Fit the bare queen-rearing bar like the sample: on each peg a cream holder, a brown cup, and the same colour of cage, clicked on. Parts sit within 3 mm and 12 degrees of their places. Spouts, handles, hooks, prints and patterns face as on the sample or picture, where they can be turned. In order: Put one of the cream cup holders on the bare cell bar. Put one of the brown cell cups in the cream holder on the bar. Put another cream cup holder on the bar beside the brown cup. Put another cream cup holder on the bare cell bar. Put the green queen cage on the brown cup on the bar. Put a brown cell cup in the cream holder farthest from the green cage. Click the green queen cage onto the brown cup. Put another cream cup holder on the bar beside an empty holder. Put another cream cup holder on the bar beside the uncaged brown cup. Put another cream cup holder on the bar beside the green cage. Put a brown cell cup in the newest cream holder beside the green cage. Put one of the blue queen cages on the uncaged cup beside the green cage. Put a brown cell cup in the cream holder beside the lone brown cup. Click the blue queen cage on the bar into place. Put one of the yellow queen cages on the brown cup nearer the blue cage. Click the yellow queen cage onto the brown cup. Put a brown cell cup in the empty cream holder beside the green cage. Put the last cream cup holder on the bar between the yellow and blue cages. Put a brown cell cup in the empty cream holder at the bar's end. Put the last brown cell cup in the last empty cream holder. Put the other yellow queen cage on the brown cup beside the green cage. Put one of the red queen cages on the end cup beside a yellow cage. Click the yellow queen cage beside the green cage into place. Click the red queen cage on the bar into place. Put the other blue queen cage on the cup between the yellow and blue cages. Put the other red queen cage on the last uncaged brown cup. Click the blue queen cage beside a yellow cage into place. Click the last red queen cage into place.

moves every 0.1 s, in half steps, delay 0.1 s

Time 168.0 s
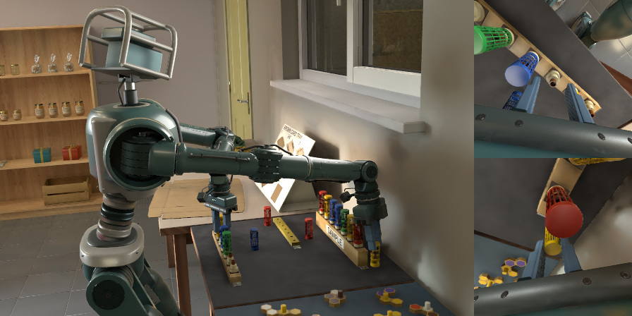C514 R592651598514598489564500577024e516583574 L483655644500600500435500576041e482594718

R470432503502498499497 L511432512500504500500
R466446505501496502497 L520444528500508500500
R454468507501494502497 L536468549500514500500
R434488508501494502497 L548490567501518502500
R411498507501492502497 L556506579501522502500
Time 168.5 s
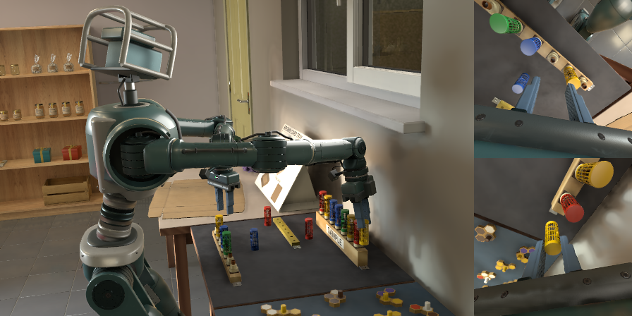C514 R582634598515598489561499579024e517572556 L487638649501600500439500580041e480585724

R397500511500490500497 L561512583500524500500e451482552
R388502511500488500497 L562514585499526498500
R388502511501488502497 L562512585500526500500
R388502511499488503497 L562514585500524500500
R388502511499490503497 L563514586502524499500
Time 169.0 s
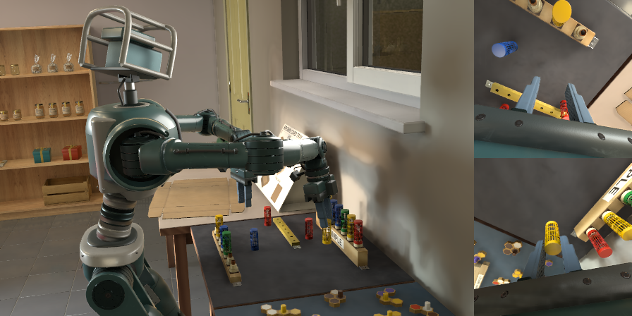C514 R556634601516598491554499584024e513569539 L503640672500600500458500591041e467581737

R388502511501490502497 L559514584502526499500
R388502511501488502497e493494483 L556514579500524500500
R388502511499488503497e498490496 L546524564500520500500
R389500513499488503497 L535534547502514499500
R389500513501488502500 L519534526502508499500
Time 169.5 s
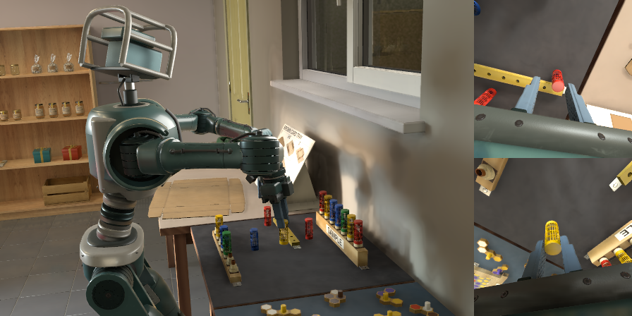C514 R526634603517598492545500589024e511567533 L518644693499600499478500598041e462581741

R390502512501490502500 L507524508
R391504509499490503500 L500514500
R400510509499490503500
R427528508501492502500
R451544506501494502500
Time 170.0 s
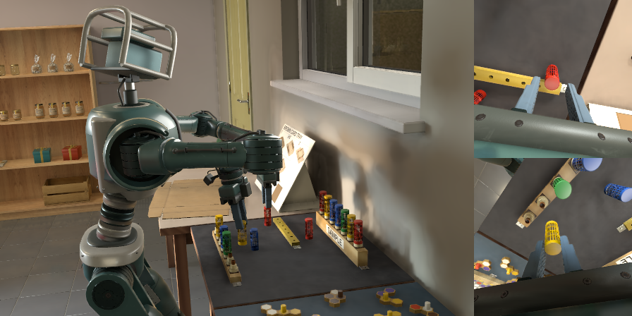C514 R497635606517598494536500593024e513568539 L520650696500600500481500598041e462583741

R476542502 L502498499
R493532499
R500518500
hold
R501502502
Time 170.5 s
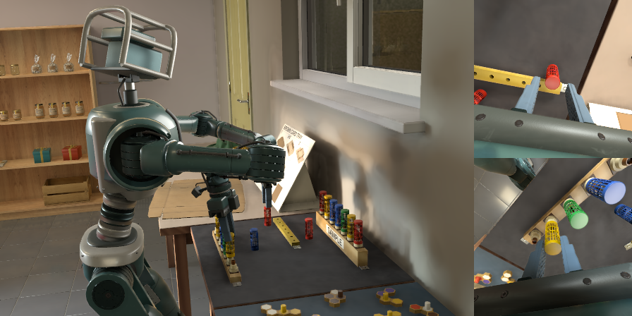C514 R491644606517598494533500594024e515575543 L520650696500600500481500598041e462583741

hold
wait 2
L500504500
R499500498 L500506500
L500510500
R499502498 L500510500
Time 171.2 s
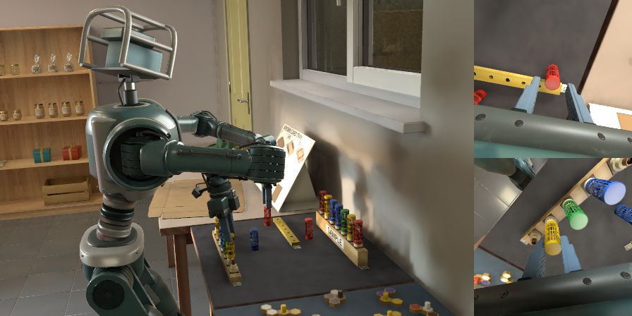C514 R491645606516598495533500594024e515575543 L520651696500600500481500598041e462583741

R499502498 L499510498
R499502498 L499508498
R499504498 L500510500
R498506501 L501510502
R498508501 L500510500
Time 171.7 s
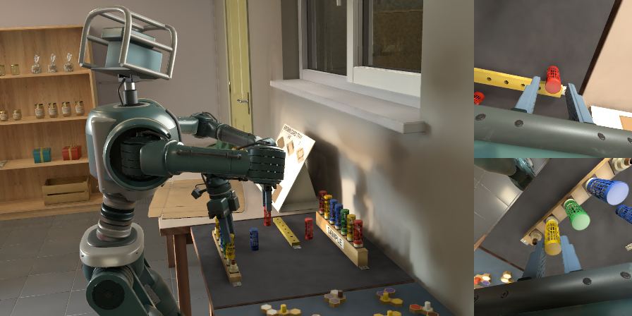C514 R491645606517598495533500594024e515576543 L520653696500600500481500598041e462585741

R500510500 L500510500
R500512500 L500510500
R500500500 L502496499
hold
hold
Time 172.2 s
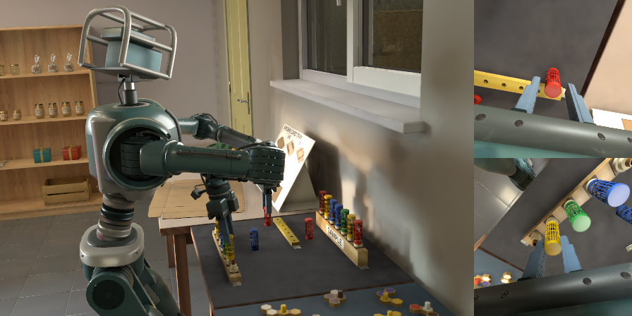C514 R490646606517598494533500594024e515576543 L520655696500600500481500598041e462585740

hold
hold
hold
L501508502499502498500
L501514502
L498512501
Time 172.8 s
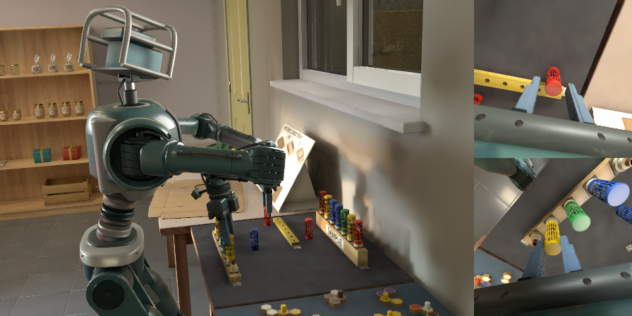C514 R490646606516598495533500594024e515576543 L521655696500600500482500598041e462585740

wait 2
L500500500
hold
R500498500
hold
R498502501
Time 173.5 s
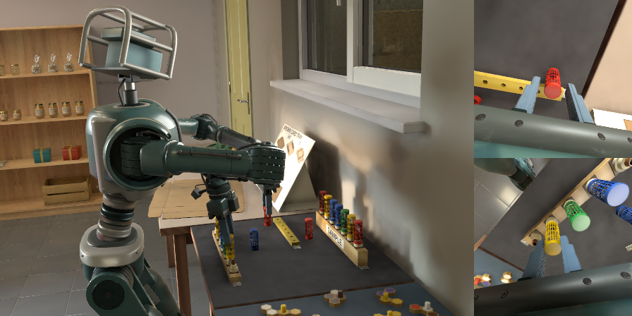C514 R490645606517598495533500594024e515576543 L521656696501600500482500598041e462586740

R498506501
R500506500
R500506500
R500508500
R500508500
